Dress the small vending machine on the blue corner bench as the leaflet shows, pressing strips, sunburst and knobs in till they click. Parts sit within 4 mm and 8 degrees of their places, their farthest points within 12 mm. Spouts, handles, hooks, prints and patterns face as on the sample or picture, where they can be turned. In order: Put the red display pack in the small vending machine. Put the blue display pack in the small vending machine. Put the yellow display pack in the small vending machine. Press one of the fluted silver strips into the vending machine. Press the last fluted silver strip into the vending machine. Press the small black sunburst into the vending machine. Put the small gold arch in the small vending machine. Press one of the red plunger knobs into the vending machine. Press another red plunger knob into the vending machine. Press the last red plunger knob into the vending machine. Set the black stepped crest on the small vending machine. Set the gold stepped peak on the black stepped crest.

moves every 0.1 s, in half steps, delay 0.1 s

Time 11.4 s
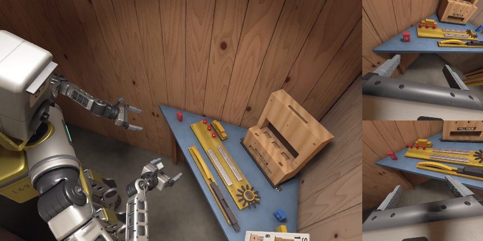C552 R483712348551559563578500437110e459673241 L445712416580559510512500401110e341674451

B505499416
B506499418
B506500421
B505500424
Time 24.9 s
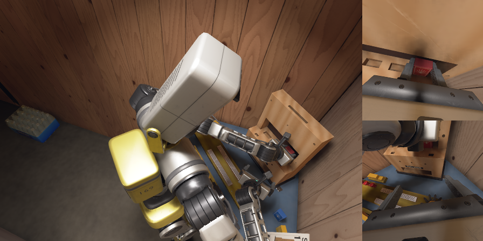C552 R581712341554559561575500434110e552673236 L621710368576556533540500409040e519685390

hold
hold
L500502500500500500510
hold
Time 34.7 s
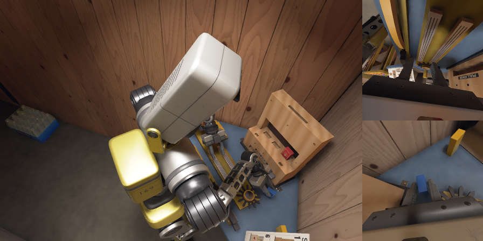C552 R600743333554570453434500424030e525710303 L542732374526577441592500540044e458707417

R487484513500494500500e502502493
R491488508500486497500e492506484
R491494505498474494500e474510472
R493494504498466491500
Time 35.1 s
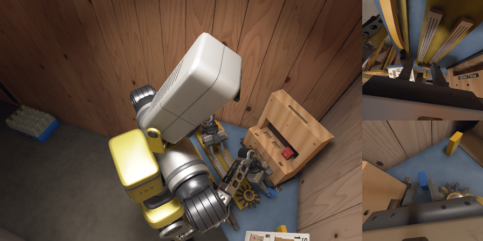C552 R598740336556570456438501421030e525711301 L542732374526577441592500540044e458707417

R494496502498462491500
R494498502500462490528
R496498501500462490500
R496498498500462490500
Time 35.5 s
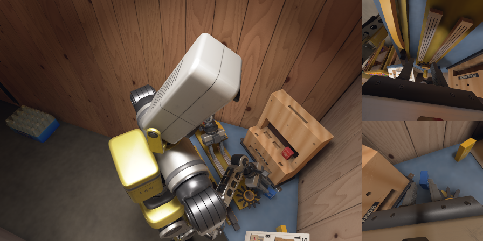C552 R596739336572564475464503407044e519713287 L542732374526577441592500540044e458707417

R497496497499460493500
R496498498501460494500
R497496497501460494500
R498496494501462494500
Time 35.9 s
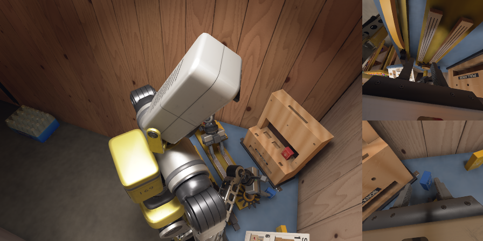C552 R595738336579561494489504401058e519712275 L542732374526577441592500540044e458707417

R499494493501462494500
R499494493500460497500
R501492492500460500500
R502492490500460500500
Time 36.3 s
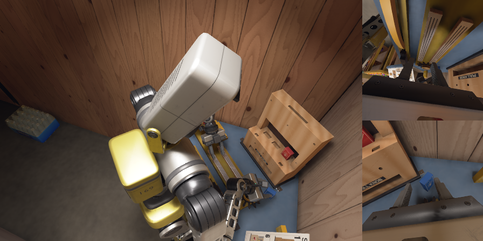C552 R595737335580558517518504402058e522707259 L542732374526577441592500540044e458707417

R505494491498460501500
R507494489496460501500
R510494490496460501500
R508496491496460501500
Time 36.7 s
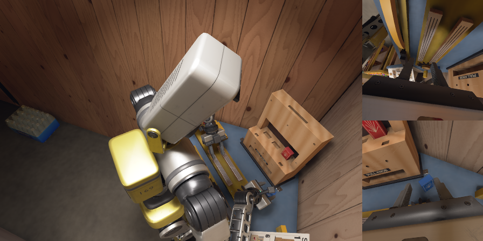C552 R596735332569559541549503413058e533693241 L542732374526577441592500540044e458707417

R509500492494462502500
R508500494496464501500
R507502496497472500500
R505502496497480500500
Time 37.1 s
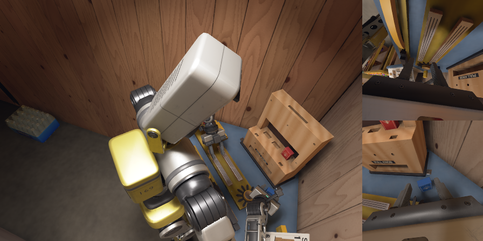C552 R597735331557561555569501428058e541683235 L542732374526577441592500540044e458707417

R503502497498490501500
R502500499
hold
hold
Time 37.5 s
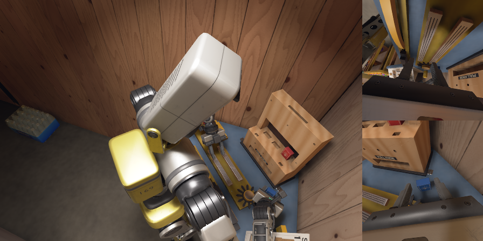C552 R598735330552562559575500434058e544678234 L542732374526577441592500540044e458707417

R504508505
R506518508500498500500
R509526511
R510528512
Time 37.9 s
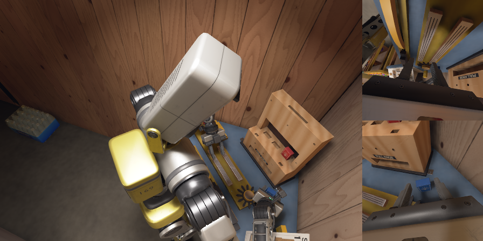C552 R599738331551562560576500435058e545680235 L542732374526577441592500540044e458707417

R511530514499498498500
R511530514
R509524511
R505516506500500500480
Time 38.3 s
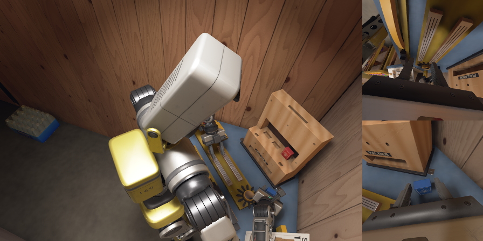C552 R601744334551562560576500435058e546684239 L542732374526577441592500540044e458707417

R503508503
R501504502
hold
hold
hold
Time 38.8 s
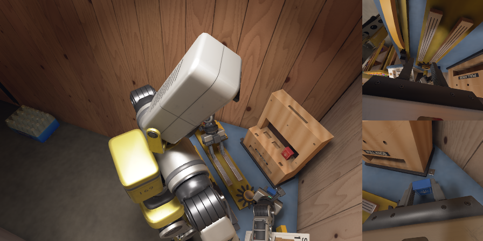C552 R602745335551561560576500436040e546685241 L542732374526577441592500540044e458707417

R499494498
R499480498
R500464503498504501500e502492493
R499456506496508501500
R496442514496512501500
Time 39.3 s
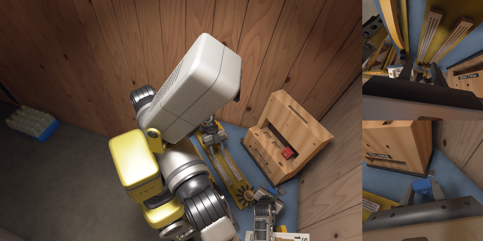C552 R602741335551562559576500435040e546684240 L542732374526577441592500540044e458707417

R494426524494518502500
R491418539494520502500
R488416551494520502500
R489420561496520501500
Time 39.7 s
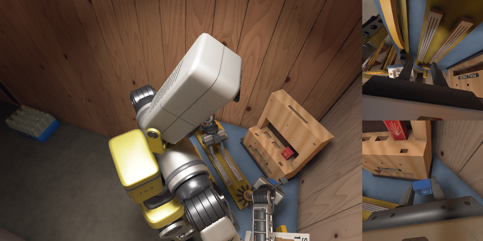C552 R600727340557565550568498427040e549685243 L542732374526577441592500540044e458707417

R488426570498520501500
R491434577500518500500e523542613
R498442582502518499500
R509454589503518497500
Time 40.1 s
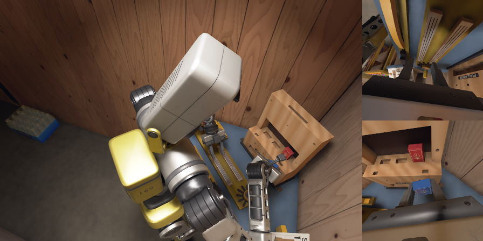C552 R598711355563566541557497418040e555694263 L542732374526577441592500540044e458707417

R518464591503516497500
R530480584505514496500
R542494572505512496500
R550506554505510496500
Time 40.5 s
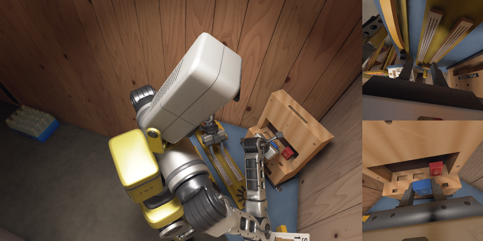C552 R603703375569564534546498411040e560695291 L542732375526577441592500540044e458707417

R553514539505508496500
R545516523
R532512510503502497500
R517508502
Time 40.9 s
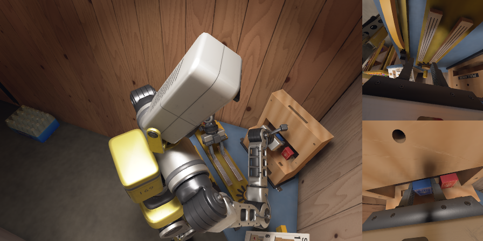C552 R612705383572562532541499409040e561693297 L542732374526577441592500540044e458707417

R507504499
hold
hold
hold
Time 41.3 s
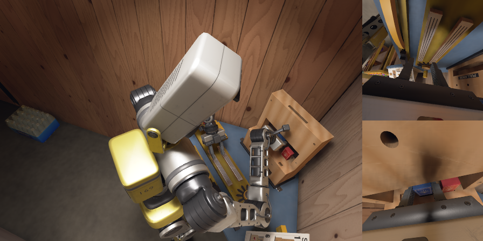C552 R614706383573561532541500409040e561693297 L542732374526577441592500540044e458707417

R499504498498500501500
R498510501
R498512501
R500512500
R500512500
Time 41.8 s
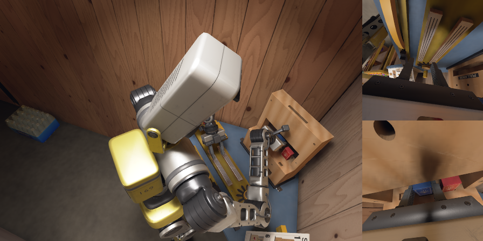C552 R614707383572561532541499409040e561693297 L542732374526577441592500540044e458707417

R500512500
R500512500
R500512500e490508500
R500508500
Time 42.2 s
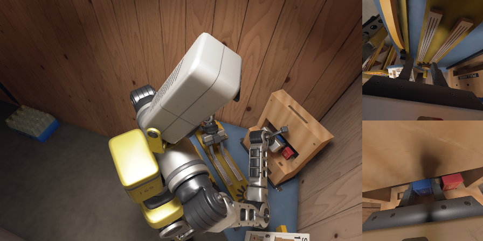C552 R614710383572561532541499409040e559694297 L542732374526577441592500540044e458707417

hold
R500504500
hold
R500504500498500501510
hold
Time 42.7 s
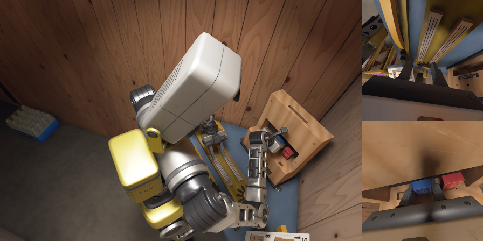C552 R614710383572561532541500409040e559695297 L542732374526577441592500540044e458707417

R500502500
hold
hold
R493492498
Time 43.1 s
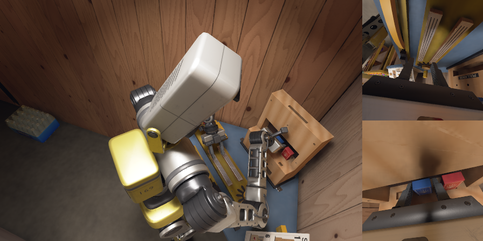C552 R614711383572562532541499409050e559695297 L542732374526577441592500540044e458707417

R484484493
R473476486501502502500
R463472481501504502500
R461472472503512500500
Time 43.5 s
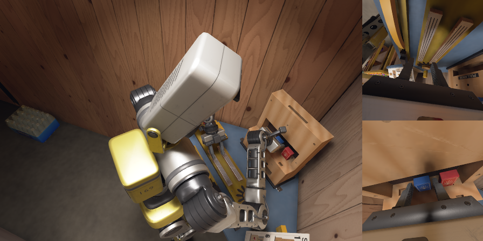C552 R610707381572562531540500408050e559695296 L542732374526577441592500540044e458707417

R464476462503522500500
R470486452504530502500
R477498444507536502488
R486506439507538502500
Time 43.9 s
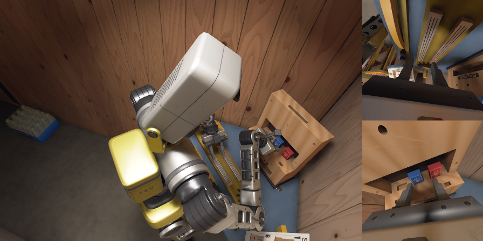C552 R602703372576562521524503403047e556697295 L542732374526577441592500540044e458707417

R490514438507540502500
R496518436506540501500
R499522436504538502500
R503524435503538500500
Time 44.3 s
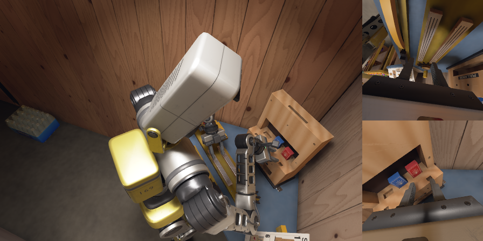C552 R601706359578562502495508400038e552701293 L542732374526577441592500540044e458707417

R505528434503540500500
R508528434501540502500
R509530433501538502500
R510530434501538502500e472516495
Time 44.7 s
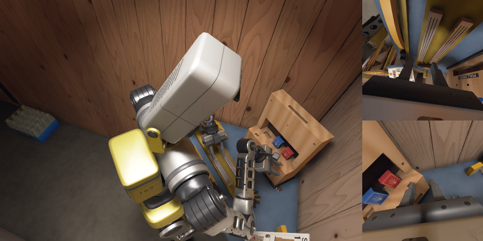C552 R602712345575563481468510406038e548703290 L542732374526577441592500540044e458707417

R509530435501538504500e457522507
R507530437501538504500e452524517
R507530437500540503500e455520521
R507530437500540503500e458516527
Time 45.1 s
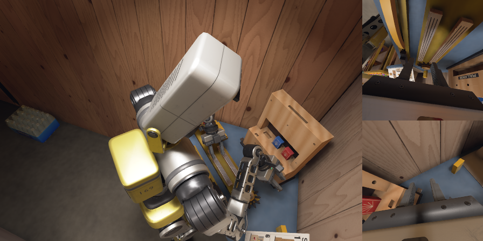C552 R604718331565565461442510419038e541707290 L542733374526577441592500540044e458707417

R504528439499538506500e461510532
R504526442499538506500e467506535
R504524445498538504500e472502539
R501524448500538503500e478500542
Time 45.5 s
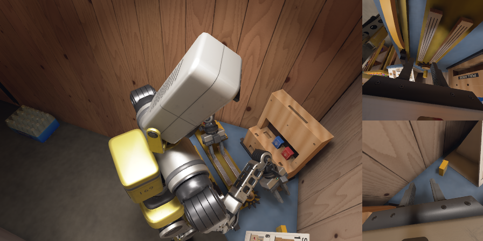C552 R605724318549567445421507439038e532710297 L542732374526577441592500540044e458707417

R498524447501538504500e485498538
R496522449501538504500e495494535
R496520451501538504500e504490533
R496520454501538504500e513488525
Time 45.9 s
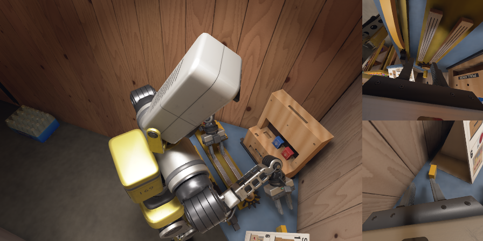C552 R605729307529569434407505463038e529709305 L542732374526577441592500540044e458707417

R494518455501538504500e516488526
R494516458501536504500e518488524
R492516462501534504500
R493512470503528503500
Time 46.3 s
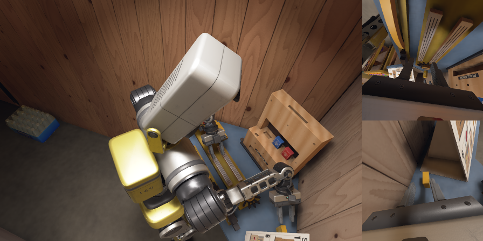C552 R604733298508570429401501490038e532707310 L542732374526577441592500540044e458707417

R495508478501522502500
R497506487500512500500
hold
hold
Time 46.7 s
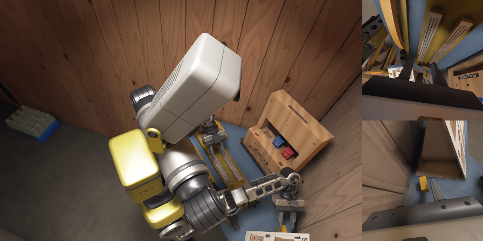C552 R603735294498571429400500503038e536705311 L542732374526577441592500540044e458707417

hold
R501512494
R500526490
R500538484
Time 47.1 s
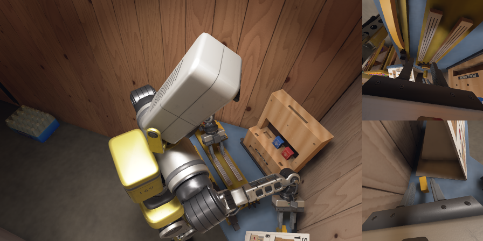C552 R603737293498571429400500503038e535705310 L542732374526577441592500540044e458707417

R499542483501500502500
R499538486
R498526491500500500480
R499514496
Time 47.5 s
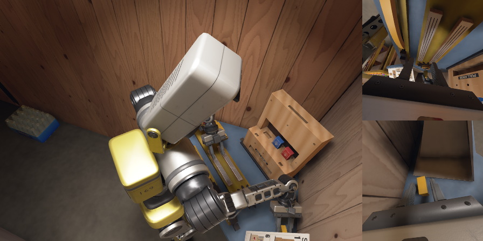C552 R602745290497571429400500503037e535706308 L542732374526577441592500540044e458707417

R500506497
hold
hold
R500496500
R500486500
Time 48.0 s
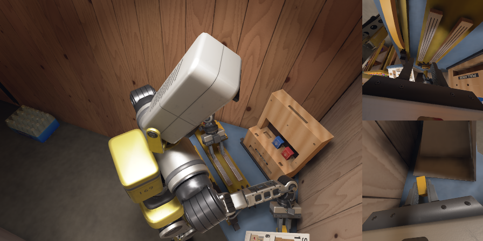C552 R602745289498571429400500503020e535707308 L542732375526577441592500540044e458707417

R501478504500496503500
R500476513498490504500
R502474527498480507500
R500472541496472511500
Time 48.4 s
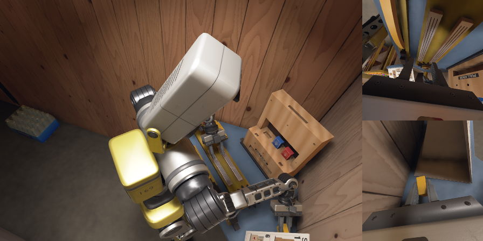C552 R603741291500570429400498498020e534707308 L542732374526577441592500540044e458707417

R499470552495468512500
R499470561493466511500e491500508
R495474566493464511500e493502501
R492478572495462509500e495502497
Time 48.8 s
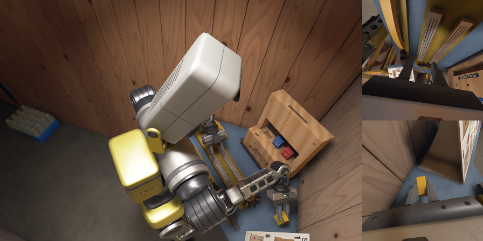C552 R602734305513567427405488471020e532707310 L542732374526577441592500540044e458707417

R490482579497462505500e495502497
R488486585498462501500e497502497
R484496594503462497500e496502498
R481508599506462495500e496502498
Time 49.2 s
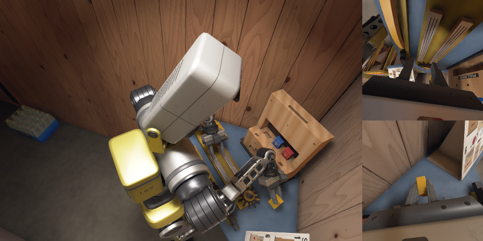C552 R599731323532567433417486446020e531707309 L542732374526577441592500540044e458707417

R478524602509466492500e497500500
R478536596514472491500e498500501
R484542584515478493500e504498502
R488542567512484495500e505496506
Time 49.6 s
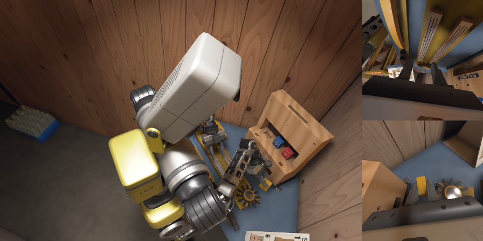C552 R595736341548569446429494430020e531707310 L542732374526577441592500540044e458707417

R493534545507490496500e507496505
R496524529506494498500e504498505
R500518513
R501514504
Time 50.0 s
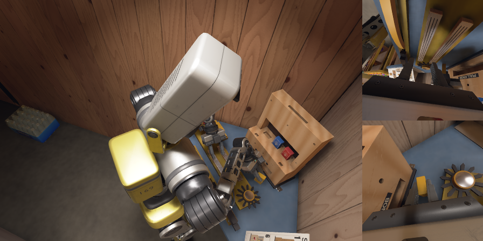C552 R594743350553570453434500425020e532706311 L542732374526577441592500540044e458707417

R500510500
R500506500
R500504500
hold
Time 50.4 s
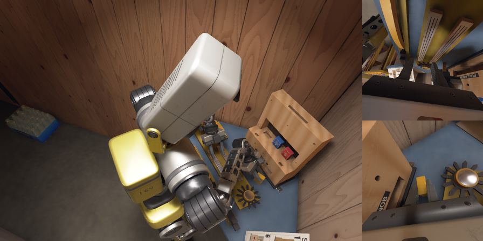C552 R594745350553570453434500425020e532706311 L542732374526577441592500540044e458707417

hold
R500500500500500500510
hold
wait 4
R495496504
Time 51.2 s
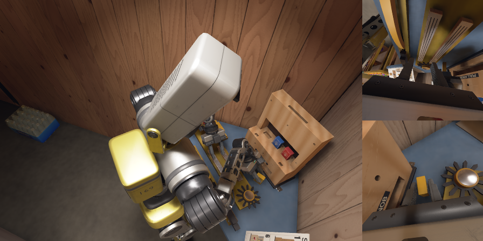C552 R594745350553570453434500425030e532706311 L542732374526577441592500540044e458707417

R489486509
R485480513e504496502
R485478513
R489482512500498500500
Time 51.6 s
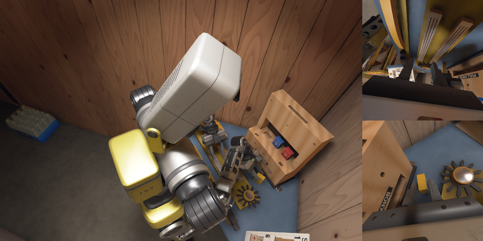C552 R591741352553570453434500425030e532706312 L542732374526577441592500540044e458707417

R490488510501496502500
R494492505504492502500
R497494503508486506500
R498494501512480511500
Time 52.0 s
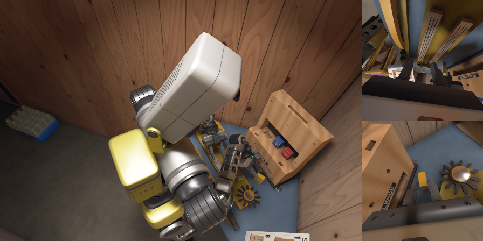C552 R590739354555572457438501422030e531706312 L542732374526577441592500540044e458707417

R498494501514474514500
R497494503517470514500
R496494501517470517500
R494494499515470518500
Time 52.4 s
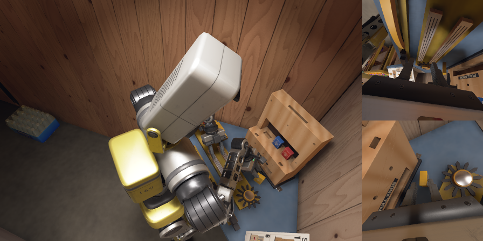C552 R589738354552582479456505410030e531709302 L542732374526577441592500540044e458707417

R494494499514470517500
R494492499514470517528
R493492498512470518500
R492492496510470518500
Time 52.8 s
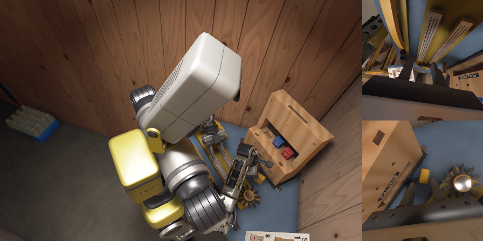C552 R587736354544590499476510403058e531710294 L542732374526577441592500540044e458707417

R491492495508468516500
R492492494507466515500
R492494491506466511500
R494496489503466503500
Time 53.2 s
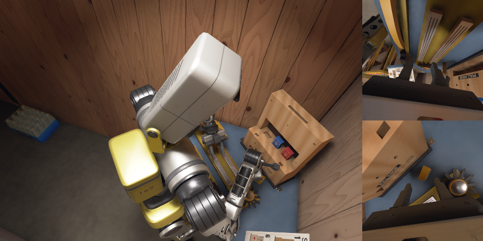C552 R586735353534593511496513401058e533710289 L542732374526577441592500540044e458707417

R495500488501466494500e499500462
R500502487499468486500
R504502489498474476500
R506504492501478470500
